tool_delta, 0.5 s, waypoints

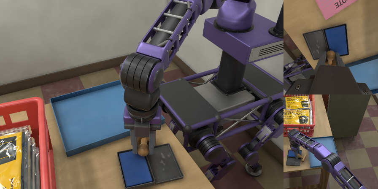R -1 529 443, 1 100 8, -100 0 6, 29. Camera 564, -1 62 78, 100 1 0

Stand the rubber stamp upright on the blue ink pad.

R499501457493512512471
